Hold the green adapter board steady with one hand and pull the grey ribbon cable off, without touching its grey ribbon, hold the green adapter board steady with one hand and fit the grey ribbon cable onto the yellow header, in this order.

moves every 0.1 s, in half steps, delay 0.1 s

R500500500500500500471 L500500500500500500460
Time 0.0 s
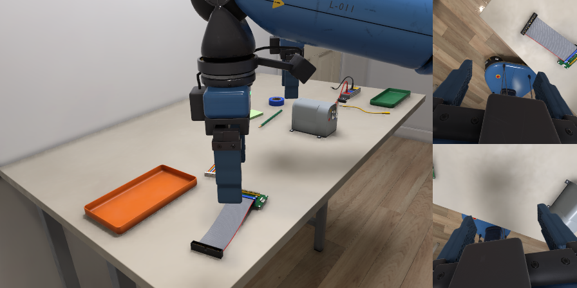C525 R541557447500600500513500599094e616522434 L502557351500600500513500599094e579509334

R493502495500496500500 L501506507500508504460
R484504487500488500500 L501514518500518511460
R470506479500478500500 L503526529498532516460
R458508470500470500500 L503534540496544524460
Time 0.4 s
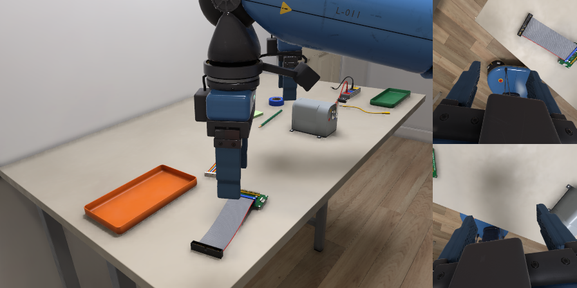C525 R538558445500600500506500600084e615522434 L502560354495600500523501597064e581510335

R454510464500468500500 L509536547495550528460
R451510462499466502500 L513532547495552528460
R451508461499466502500 L519526543492552529460
R454508459500466500500 L524522542492552529500
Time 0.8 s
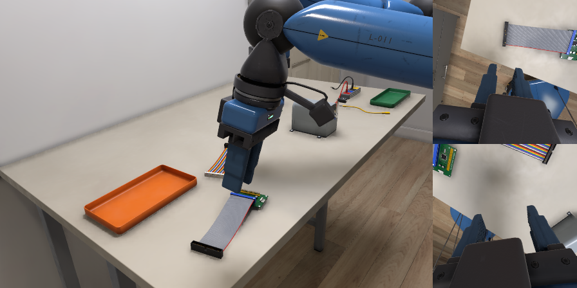C525 R528561438500600500481500598065e607518432 L504567364474597502557513581018e593517336

R457508458500466500500 L528518542490552529500
R457506456499466502500 L532514539490550530500
R458506455499466502500 L533510540489550532500
R461504454499466502500 L535504540487550531500
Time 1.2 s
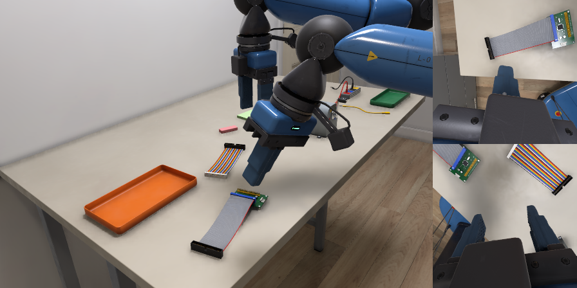C525 R518562428500600500456500590065e598513429 L511571373455589509578535552000e607523334

R463504452500466500500 L535500540487548531500
R467504450500466500500 L535498540487548531500
R473504446499466502500 L534494544484548533500
R480502444499466502500 L530490547484546534500
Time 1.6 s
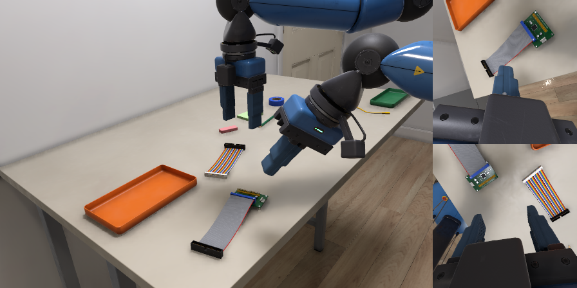C525 R510564417501600500433500575065e590507425 L519571383440577520580558516000e621526330

R486502440500466500500 L527486550484544534500
R492502436500466500500 L521482554485544537500
R497502445499470502500 L514482549486538533500
R502500458499478502500 L511486537490528524500
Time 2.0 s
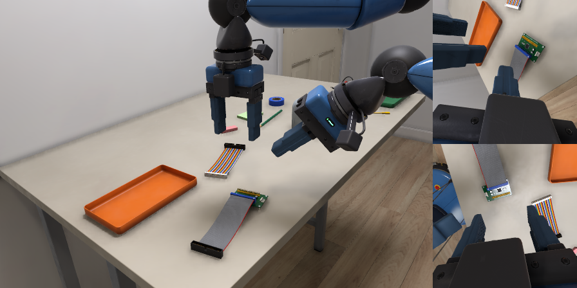C525 R507564403500600500416500555065e585503418 L524568394429562533560578482000e628527326

R502500473500488500500 L505490524494518515500
hold
R500498500500498500500
hold
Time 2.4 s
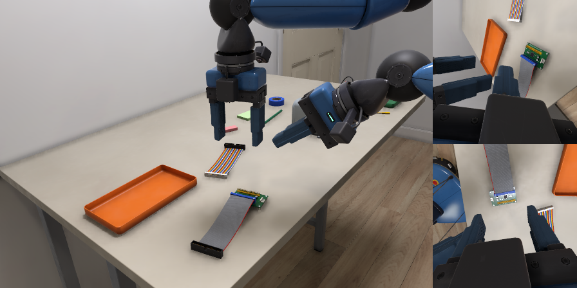C525 R507565399500600500412500548065e585502416 L525566398428557539550582473000e629527325

hold
R500504500 L500504500
R500516500e500518500 L500516500e500516500
R500532500e502536501 L500530500e500534500
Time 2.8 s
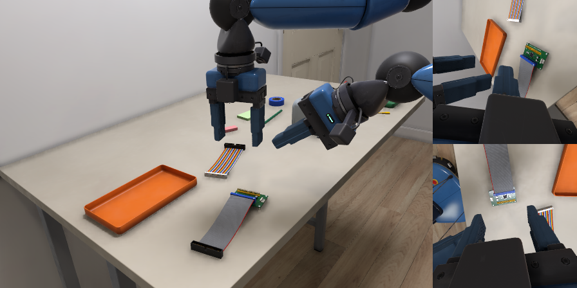C525 R507565399500600500412500547065e585502416 L525567398428557539550582473000e629527325

R500544500e502544501 L500544500e500542500
R498552499e500542500 L500552500e500542500
R500550500e500542500 L500550500e500542500
R500542500e502542501 L502542501e500540500
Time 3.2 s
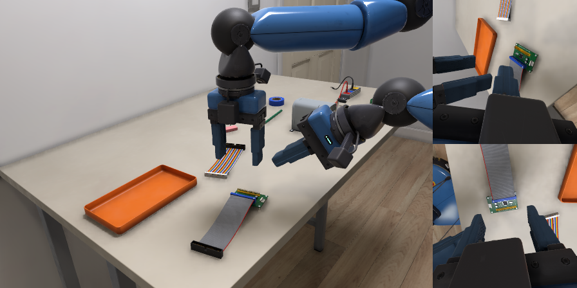C525 R507576399500600500412500547065e585510416 L525578398428557539551582473000e629536325

R500538500e502542501 L502538501e500540500
R503536499e502542501 L500538500e500540500
R501538498e502542501 L500538500e500540500
R500536500e500542500 L500534500e501540498
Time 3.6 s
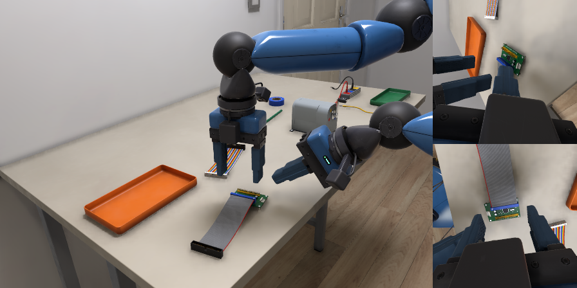C525 R507585399500600500412500547065e585520416 L525587398428557539551582473000e629545325

R500526500e502540501 L500524500e501538498
L500510500
hold
hold
